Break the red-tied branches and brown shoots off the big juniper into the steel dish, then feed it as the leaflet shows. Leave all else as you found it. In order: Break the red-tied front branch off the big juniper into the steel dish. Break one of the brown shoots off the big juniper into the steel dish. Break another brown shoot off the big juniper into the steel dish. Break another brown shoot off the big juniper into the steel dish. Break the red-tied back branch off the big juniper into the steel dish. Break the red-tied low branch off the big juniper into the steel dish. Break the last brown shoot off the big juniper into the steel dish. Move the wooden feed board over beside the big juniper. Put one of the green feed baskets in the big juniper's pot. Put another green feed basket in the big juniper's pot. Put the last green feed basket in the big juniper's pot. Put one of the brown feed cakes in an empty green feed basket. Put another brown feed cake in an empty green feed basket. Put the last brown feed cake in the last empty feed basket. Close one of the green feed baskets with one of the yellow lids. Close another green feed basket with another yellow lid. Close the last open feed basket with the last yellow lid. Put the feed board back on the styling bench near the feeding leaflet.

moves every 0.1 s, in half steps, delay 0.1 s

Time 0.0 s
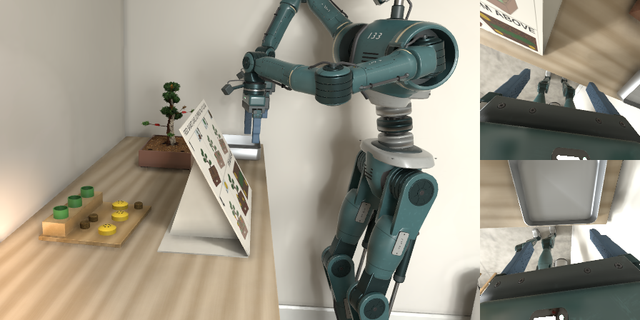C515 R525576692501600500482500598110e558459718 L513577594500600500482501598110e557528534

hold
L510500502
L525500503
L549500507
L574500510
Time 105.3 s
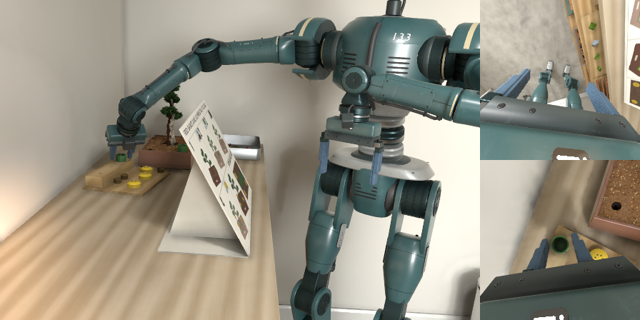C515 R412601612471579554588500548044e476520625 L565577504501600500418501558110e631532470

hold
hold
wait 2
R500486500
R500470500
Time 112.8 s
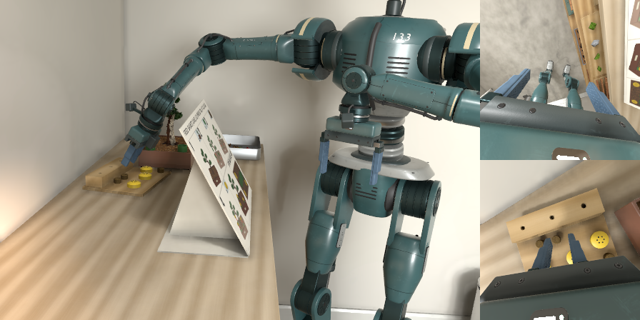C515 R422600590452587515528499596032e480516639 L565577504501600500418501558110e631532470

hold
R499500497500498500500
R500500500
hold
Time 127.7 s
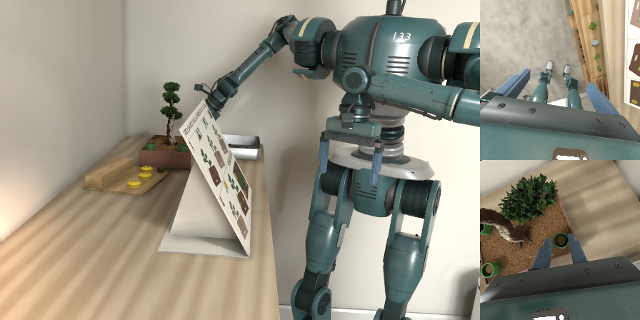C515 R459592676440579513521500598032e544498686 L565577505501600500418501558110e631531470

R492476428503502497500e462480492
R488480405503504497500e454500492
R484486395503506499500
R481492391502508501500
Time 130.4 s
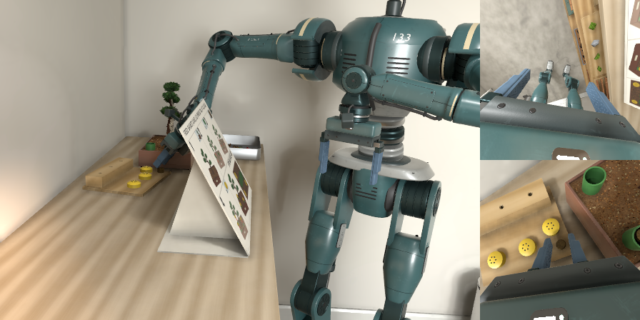C515 R442607610443579523536500593032e487514653 L565577504501600500418501558110e631532470

R500512500
R500506500
R500502500
hold
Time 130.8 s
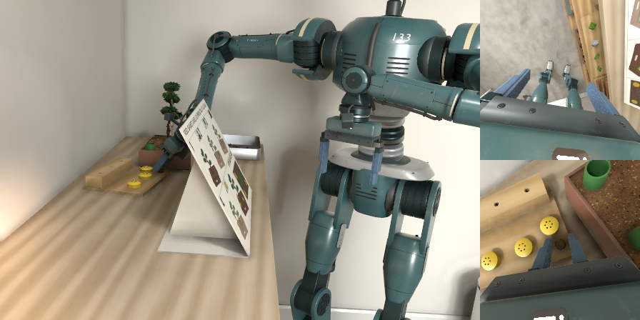C515 R442609610443579523536500593032e487515652 L565577504501600500418501558110e631532470

R500500500500500500486
hold
hold
hold
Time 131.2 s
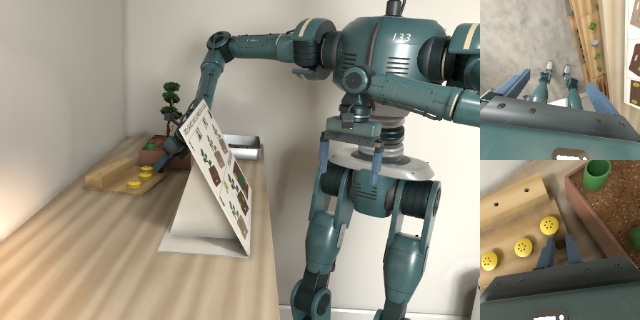C515 R442609610443579523536500593020e486515652 L565577504501600500418501558110e631532470

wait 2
R500488500500502500500
R499476502499506497500
R497466507498514493500
R497462514498522488500
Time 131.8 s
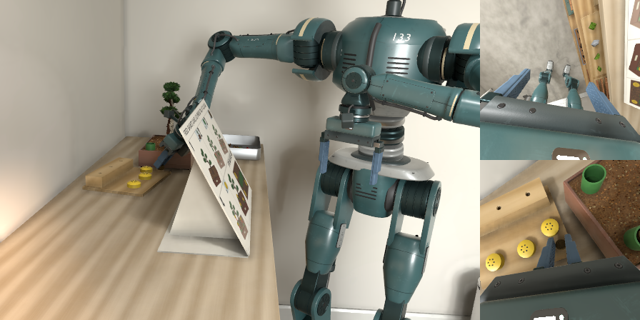C515 R442605611444580524539499592020e487514653 L565577504501600500418501558110e631532470

R494462519498528484500
R494466519497532481500
R496470522497536481500
R496470522498536484500
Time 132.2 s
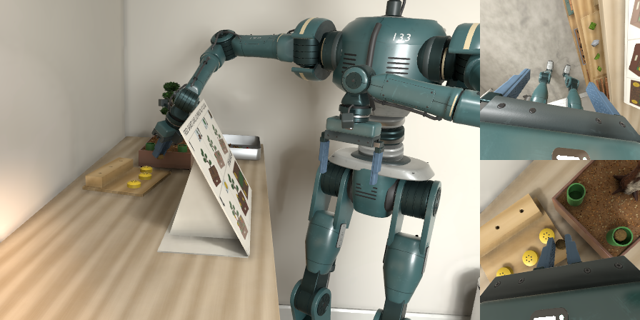C515 R441598614460586533557495582020e489513656 L565577504501600500418501558110e631532470

R493474523500536489500
R490478524504538495500
R489482523507540498500
R489482523507540503500
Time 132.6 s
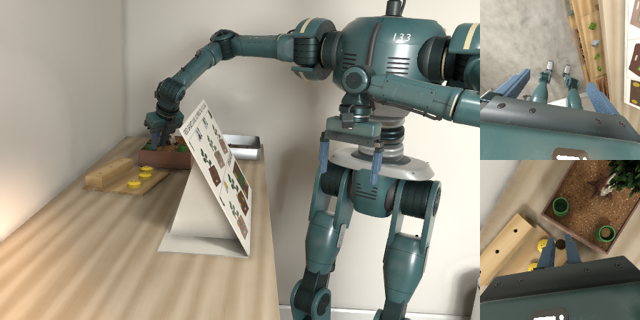C515 R439593619476587542577490564020e488513655 L565577505500600500418501558110e631532470

R490482524509540504500
R490482526509540504500
R490484524509540504500
R490484524509538506500
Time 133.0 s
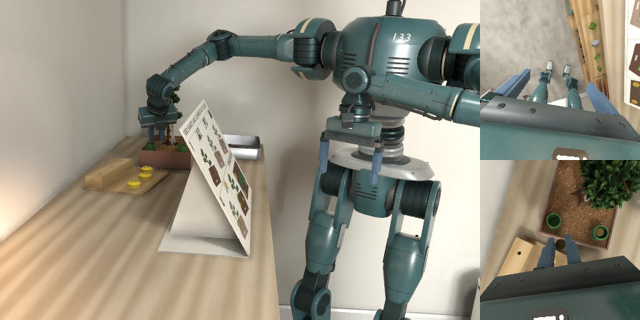C515 R437589625489584554593489535020e485513650 L565577504501600500418501558110e631532470

R490484524509538504500
R490486524507540503500e487496480
R492490520507540505500e487496480
R493496519506538507500e487498480
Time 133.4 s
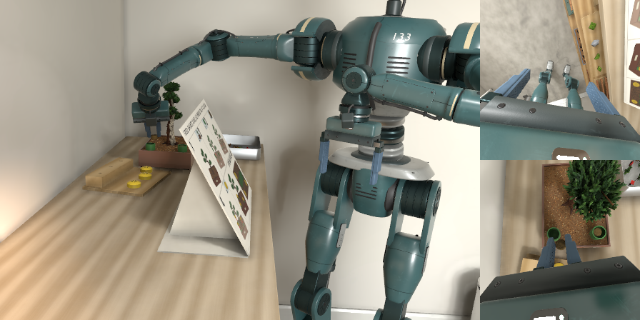C515 R435586629502581559599491510020e483513647 L565577504501600500418501558110e631531470

R493502519506538507500e487500478
R493504519503540508500
R492506516503540508500
R494506515504536506500
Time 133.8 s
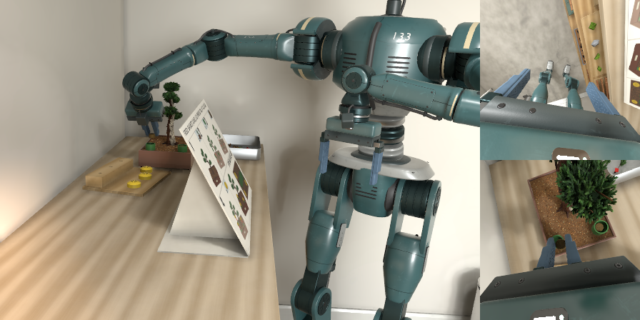C515 R433586633514579559598496482020e481513642 L565577504501600500418501558110e631531470

R494504510504528506500
R496502509502520505500
R499502504501510503500
hold
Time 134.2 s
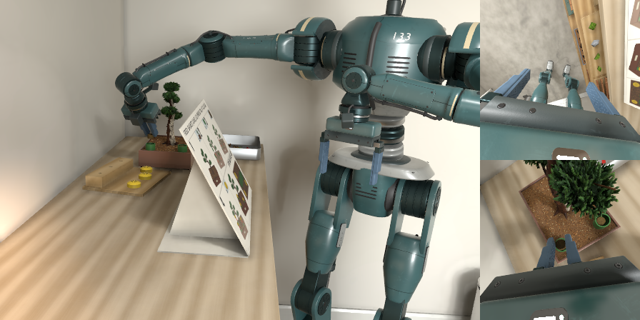C515 R432587635522579557593500463020e480514638 L565577504501600500418501558110e631531470

hold
hold
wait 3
R499506502
R500514504
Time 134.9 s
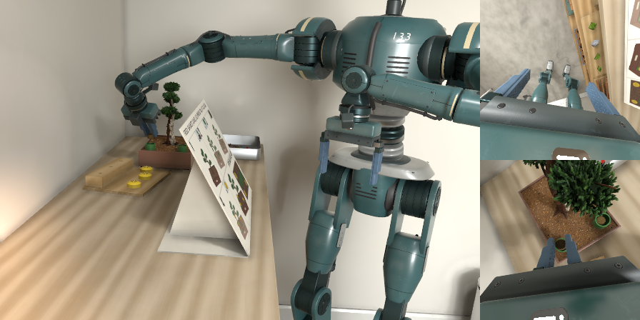C515 R432587635523579558593500463020e480514638 L565577504501600500418501558110e631531470

R500522504
R500526504
R499520502
R500514500
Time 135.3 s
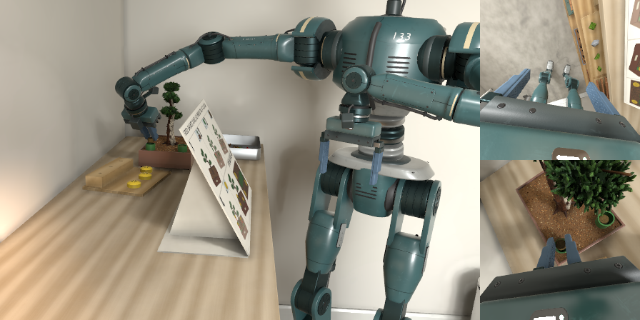C515 R432591636523579558593500463020e479515637 L565577504501600500418501558110e631531470

hold
R500502500500500500512
hold
hold
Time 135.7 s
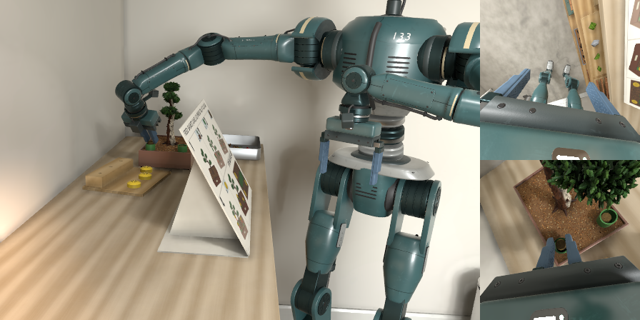C515 R432593636523579558593500463026e479516636 L565577504501600500418501558110e631531470

hold
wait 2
R500494496
R498490488500498500518
R495492468500494500500
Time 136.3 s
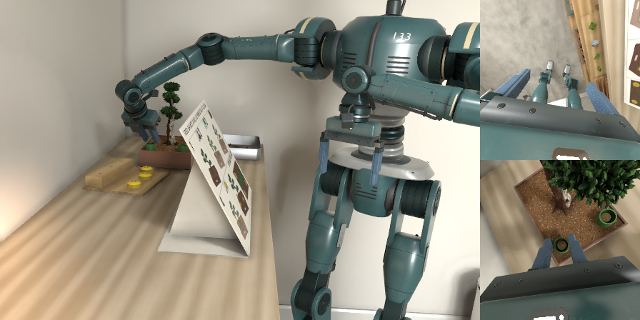C515 R432592635522579558593500463034e479516636 L565577504501600500418501558110e631531470

R495500447500492500500
R495512427500488500500
R496526417500484500500
R499536416500484500500e488512439
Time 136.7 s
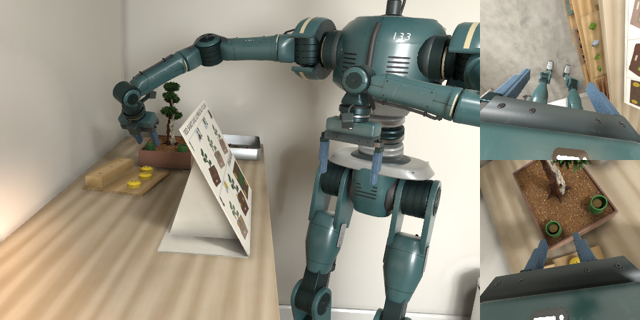C515 R432593624518579559595500470050e477516631 L565577504501600500418501558110e631531470

R502538423500486500500e489514440
R502528441500490500500e493514452
R502520462500492500500e495512468
R500510483
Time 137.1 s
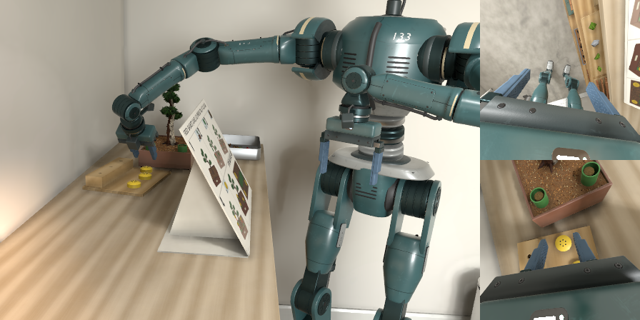C515 R432600609513578561598500479050e475520619 L565577504501600500418501558110e631531470

hold
hold
R500500500
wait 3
R502506505
R503512510
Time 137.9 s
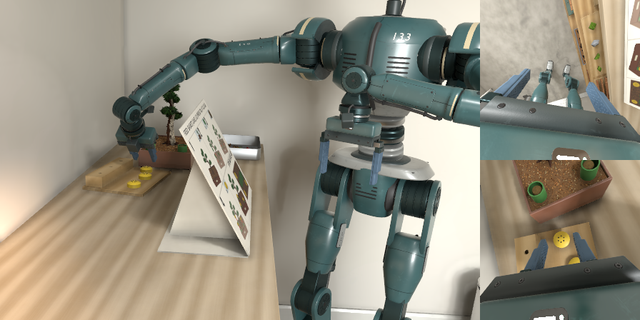C515 R432601608512579561598500480050e475520617 L565577504501600500418501558110e631531470

R504522517
R504528517
R503530514
R502528507
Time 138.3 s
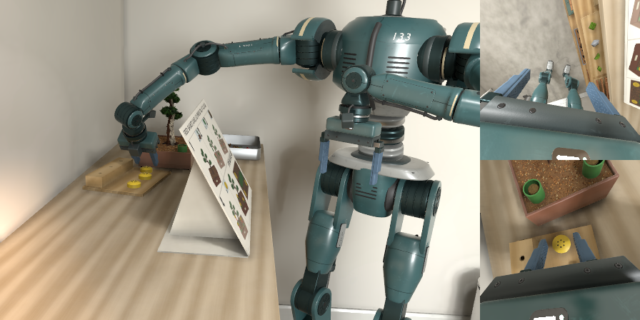C515 R433606612512578561598500480050e476522618 L565577505501600500418501558110e631531470

R501522503
R500514500
hold
hold
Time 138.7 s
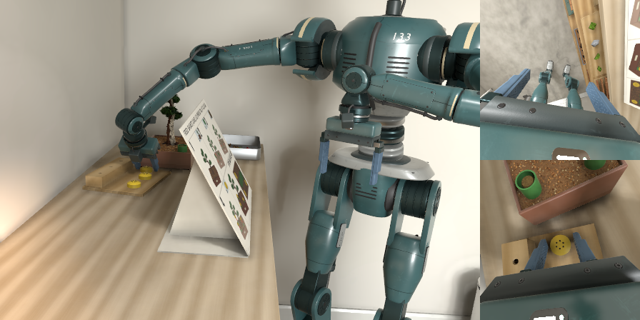C515 R433610612512579561598500480050e476524617 L565577504501600500418501558110e631531470

hold
R500500500500500500485
hold
hold
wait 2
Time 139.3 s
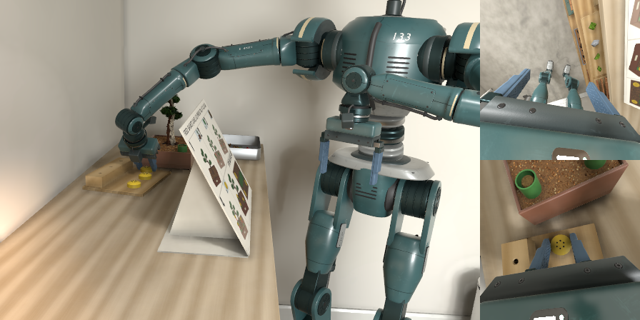C515 R433610612512579561598500480038e476524617 L565577504501600500418501558110e631531470

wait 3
R499488502
R500474504500502500500
R500450515500506500500
R501432530500508500500
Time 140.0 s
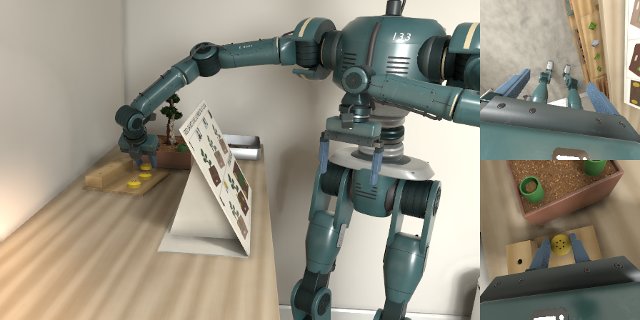C515 R433606613513579561598500479038e476523618 L565577504501600500418501558110e631531470

R500424549500512500500
R500426565500516500500
R500442575500516500500
R500462577501514498500
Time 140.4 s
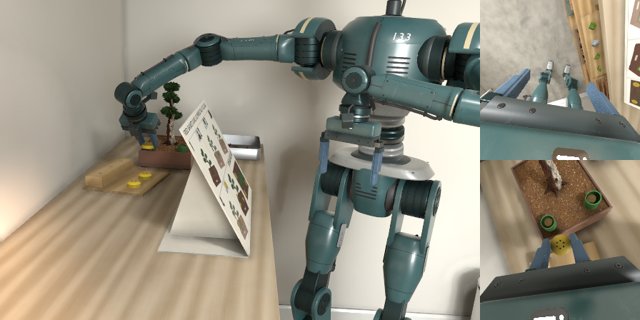C515 R433590625519579559595501469038e478515633 L565577504501600500418501558110e631531470

R499482562501512498500
R498496544500508500500
R500502522500504500500
R501502509
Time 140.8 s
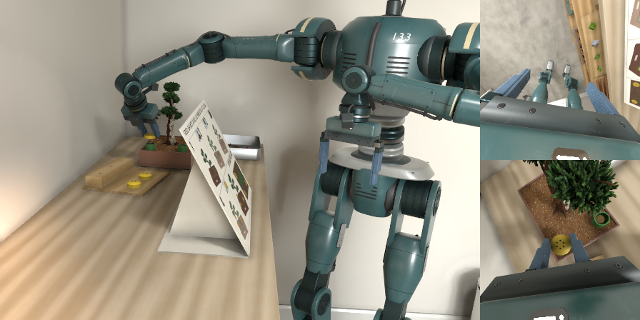C515 R432588635523579557593500463038e479515638 L565577504501600500418501558110e631531470

hold
hold
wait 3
R500504500
R500510500
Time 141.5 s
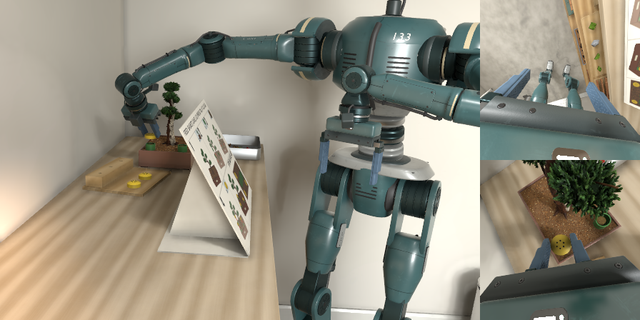C515 R432588635523579557593500463038e480515638 L565577504501600500418501558110e631531470

R499520502
R499524502
R499522502
R500518500e496500490
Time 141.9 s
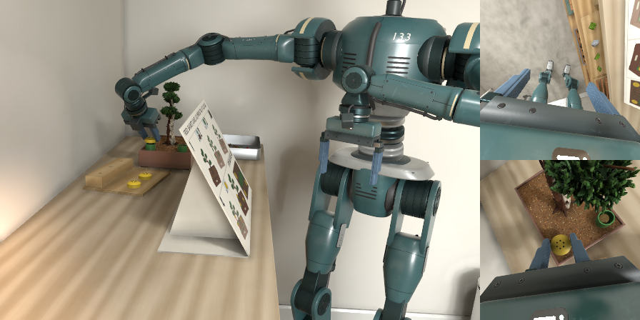C515 R432592636523579557593500463038e479516637 L565577504501600500418501558110e631531470

R500514500
R500508500500500500508
R500504500
hold
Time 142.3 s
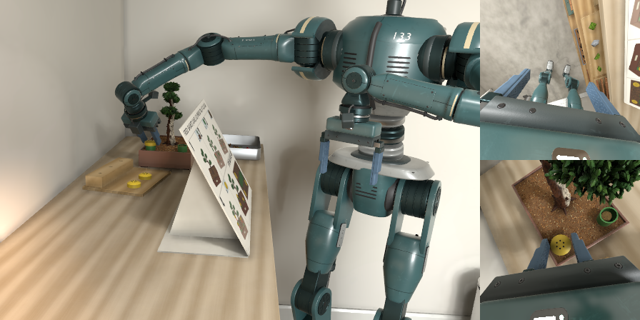C515 R432594636523579557593500463046e479516635 L565577504500600500418501558110e631531470

hold
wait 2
R501486503
R502472505500500500478
R501474503
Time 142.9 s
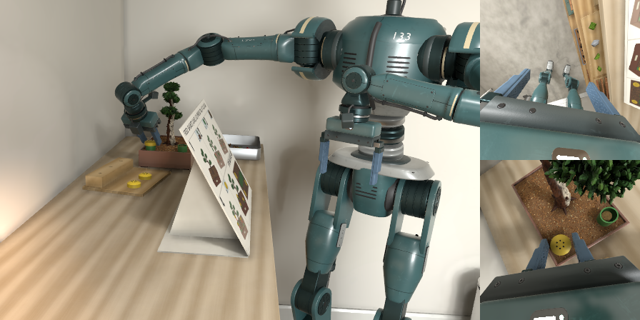C515 R432593636523579557593500463046e479516636 L565577504501600500418501558110e631531470

R500486500
hold
hold
R500500500500500500492
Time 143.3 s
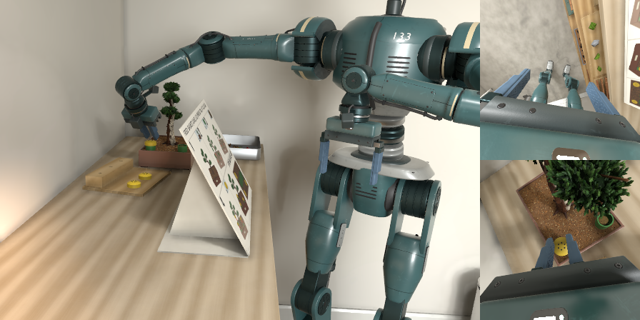C515 R433590636523579557593500463024e479515637 L565577504501600500418501558110e631531470

hold
hold
R500504500
R500510500
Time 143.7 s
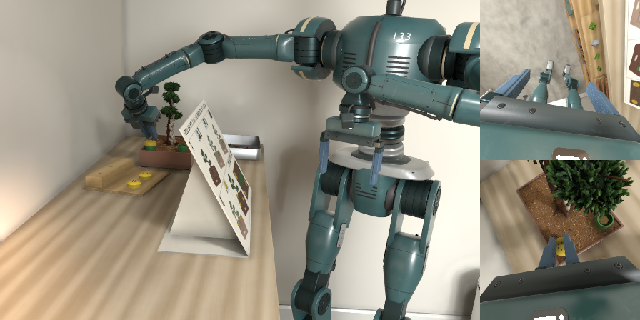C515 R433590636523579557593500463016e479515637 L565577504501600500418501558110e631531470

R500518500
R500524500
R500530500
R500532500
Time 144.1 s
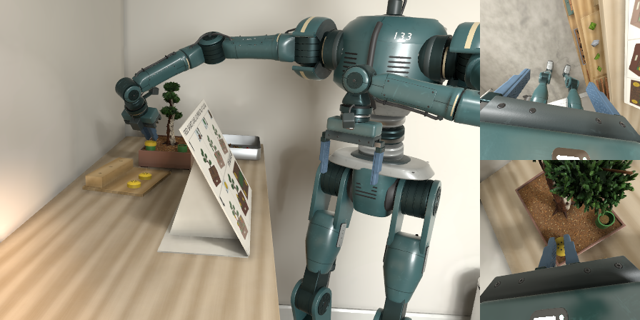C515 R433591636523578558593501463016e479515636 L565577504500600500418500558110e631531470

hold
hold
R500522500
R499512497
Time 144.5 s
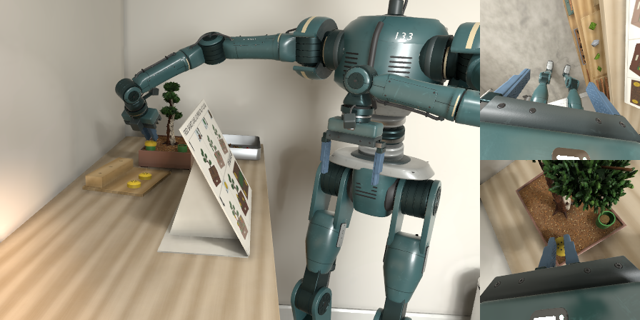C515 R433591636523578559593501463016e479516635 L566577504500600500418500558110e631531470

R500498489494494500500
R499488476494488500534
R497488454493480502500
R496496438493474502500
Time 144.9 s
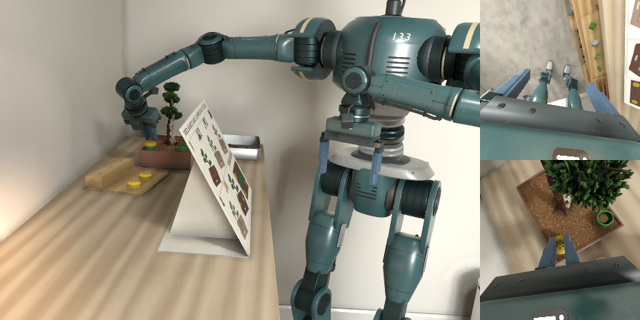C515 R432590634521579558594500467020e479515637 L565577505501600500418501558110e631532470

R496510428493468502500
R499518422494466500500
R501522421494464500500e488496470
R503524422492464499500
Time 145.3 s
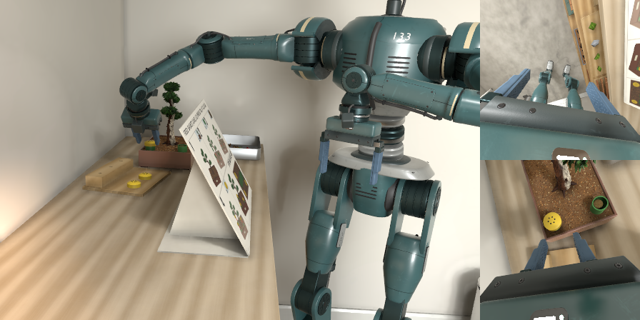C515 R432592618506582557600499490050e478515632 L565577504501600500418501558110e631531470

R505524422491466501500
R507528423493466502500
R506528425493466502500
R506524431494468500500
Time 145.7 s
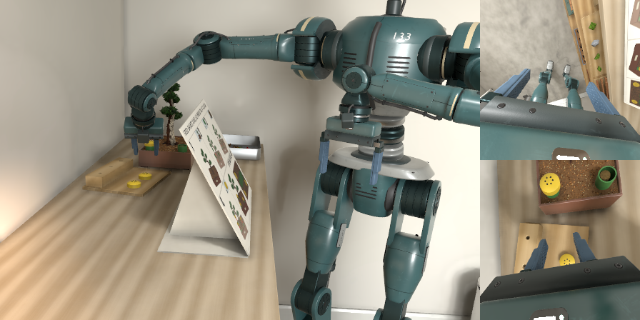C515 R434596604494584553599499513050e476515628 L565577505501600500418501558110e631531470

R506518446494476500500
R503512465496484500500
R501508481498492499500
hold
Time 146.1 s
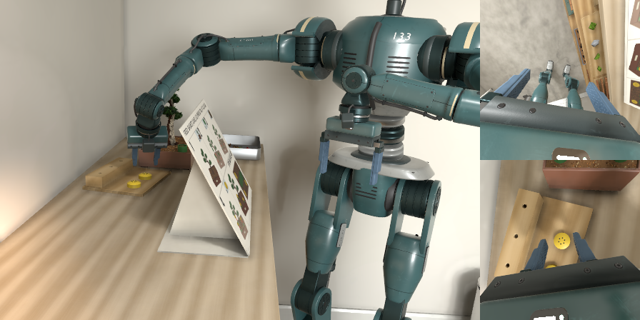C515 R435601592484586548595500531050e475516622 L565577504501600500418501558110e631531470

R500500500500500500500
hold
hold
hold
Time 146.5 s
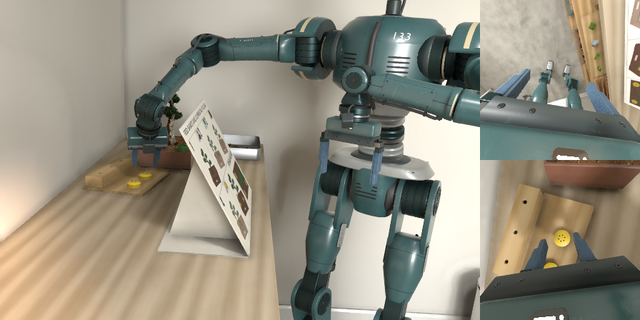C515 R435601591484586548595500532050e475516622 L565577504501600500418501558110e631531470

hold
R500506504
R498514510
R498524516
R498530516
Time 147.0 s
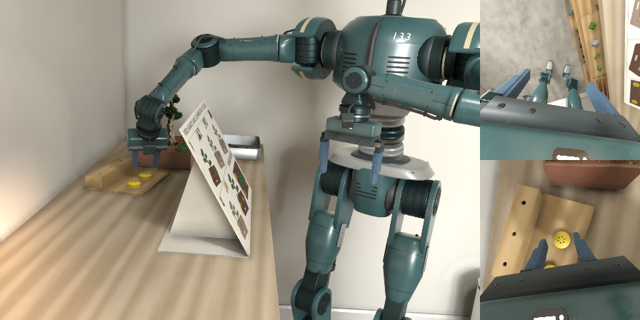C515 R435603593484586548595500532050e476517623 L565577504501600500418501558110e631531470

R497532512
R498530506
R499522502
R499514502
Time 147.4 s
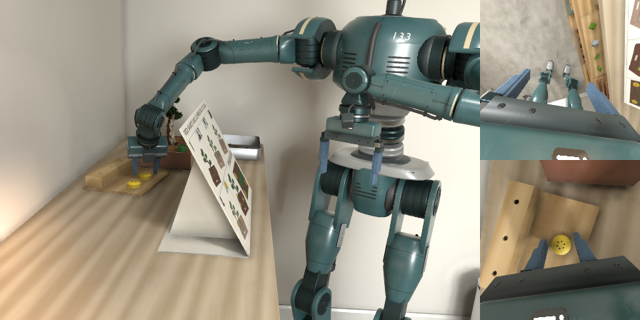C515 R434609595484586548595500532050e476519622 L565577504501600500418501558110e631531470

R500506500
hold
hold
R500500500500500500485
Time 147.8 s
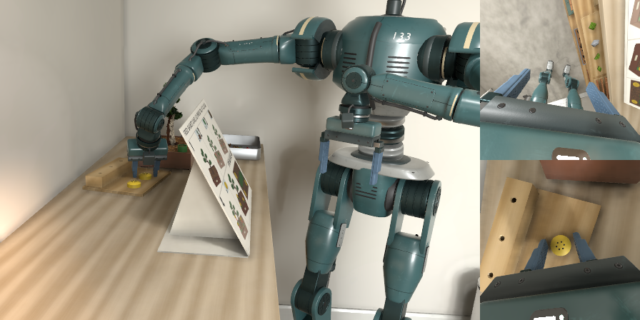C515 R434610595484586548595500532050e476520621 L565577504501600500418501558110e631531470

hold
hold
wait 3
R502490501500498500500
R503478503500496500500
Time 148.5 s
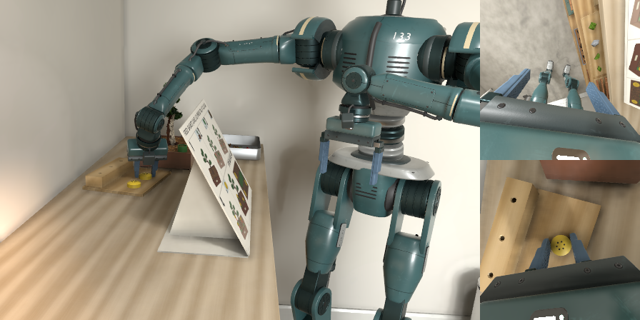C515 R434610595484586548595500532039e476520621 L565577504501600500418501558110e631531470

R506466511500488500500
R511458522500480500500
R516456530500472500500
R518458535500466500500
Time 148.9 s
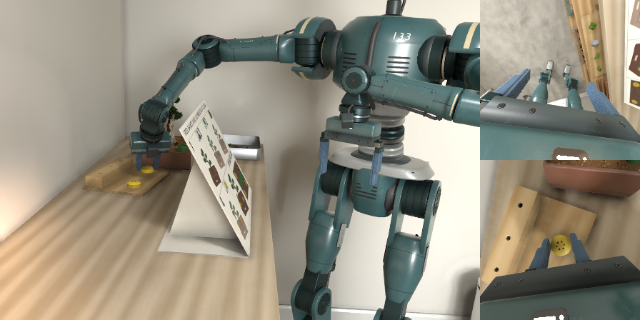C515 R435604597480587546592500539039e477517628 L565577504501600500418501558110e631531470

R520460536500464500500
R520462536500464500500
R518462535500464500500
R518462535500462500500
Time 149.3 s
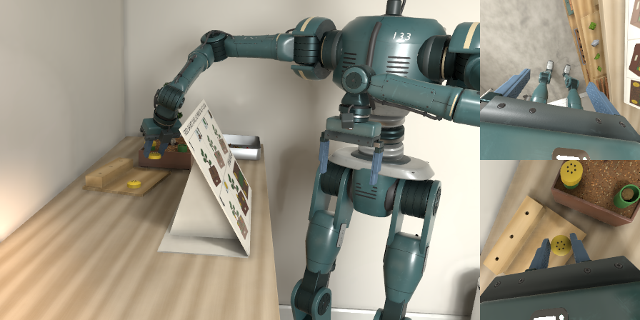C515 R439595604469587539579500561039e482513644 L565577504501600500418501558110e631531470

R521462534502462501500
R522464537503464499500e558502570
R523472539501464498500e563506568
R525486540500464500500e569506566
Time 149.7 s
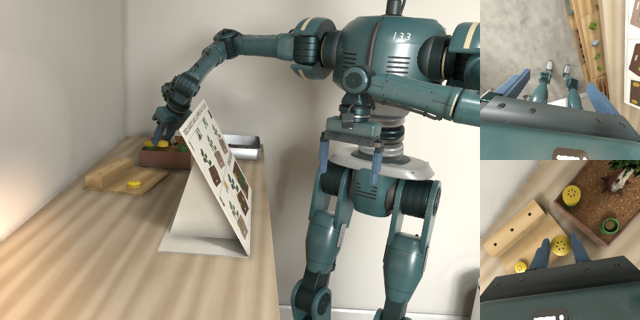C515 R444586613459587529557500582039e496513664 L565577504501600500418501558110e631532470

R528498543500462500500
R529506546500462500500
R529508546500464500500
R529508546500464500500
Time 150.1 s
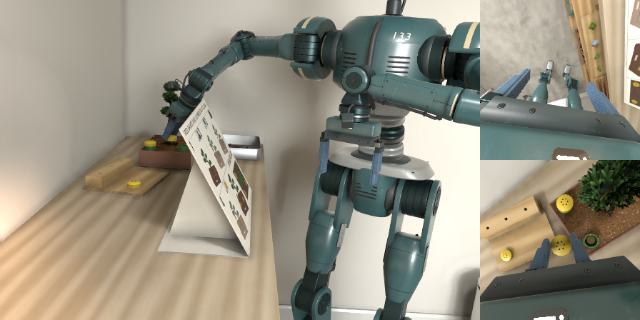C515 R449586621454587518536500593039e507513673 L565577504501600500418501558110e631531470

R530508544500464500500
R528508543500466500500
R522508532500474500500
R515506521500482500500e538492513
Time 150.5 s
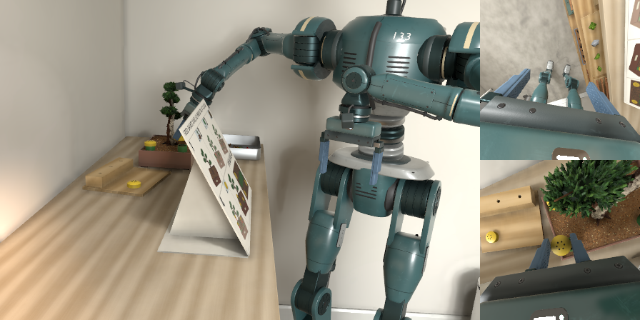C515 R455587630450587506511500599039e522508682 L565577504501600500418501558110e631531470

R507502509
hold
R500500500
hold
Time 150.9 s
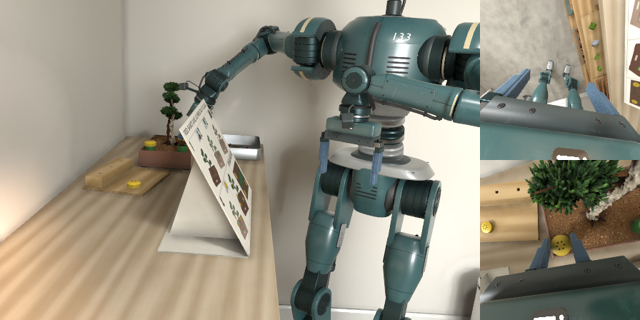C515 R457588633450587502503500600039e527507684 L565577504501600500418501558110e631531470

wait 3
R497506501
R497512501
R497518501
R496522500
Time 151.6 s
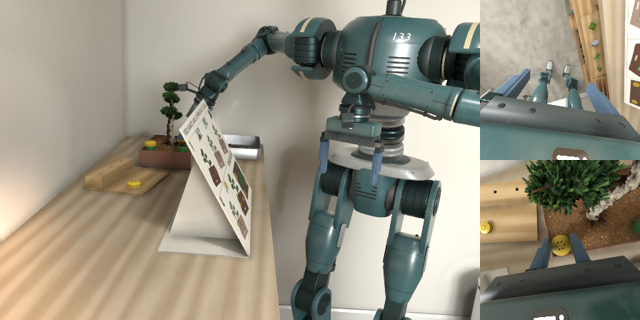C515 R456589633450587502504500600039e527508683 L565577504501600500418501558110e631531470

R496522500
R497520501
R499514502
R500508500500500500510
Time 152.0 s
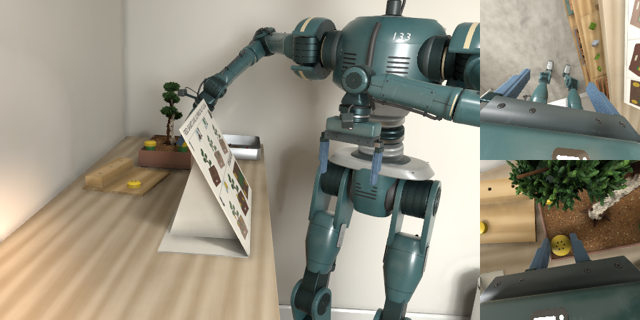C515 R456594633450587502504500600039e525509683 L565577504501600500418501558110e631531470

R500504500500500500507
hold
hold
hold
